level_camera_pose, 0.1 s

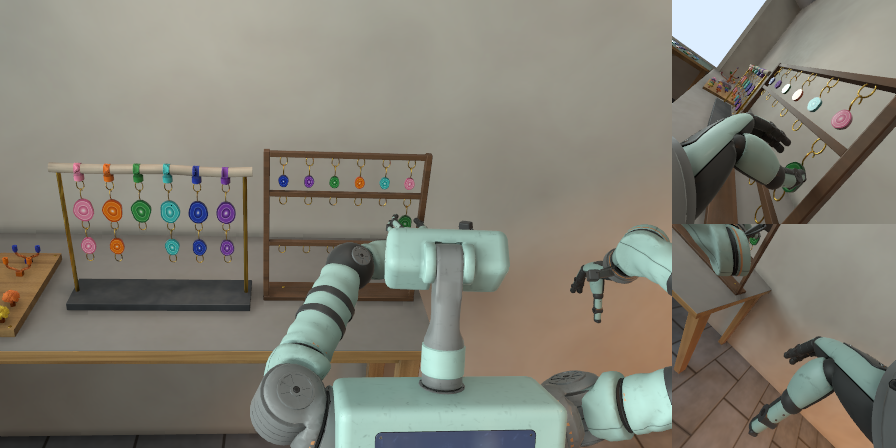R 531 683 1016, 0 100 0, -8 0 100, 81, tips 13 -10 103, 18 89 104, 3 90 105. L 201 664 1293, -7 0 100, 99 10 7, 36, tips 13 -15 105, 18 -64 106, 3 -64 105. Base. Camera 1707, 3 47 88, 100 -6 0
R633671504500600500492500600081t500500500i500500500m500500500 L550666573493500600599510507036t500500500i500500500m500500500 B500500500

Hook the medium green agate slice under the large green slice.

L550666577493500600599510507036i500499500
